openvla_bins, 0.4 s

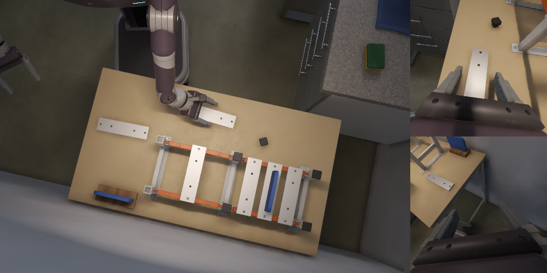R -636 -187 1392, 33 72 62, -89 45 -6, 94. L 20 -86 1497, 68 28 67, -28 95 -11, 72. Base. Camera 1522, 0 -13 -99

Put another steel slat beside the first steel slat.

128 128 128 128 128 128 255 129 128 130 128 128 128 196 128 128 128
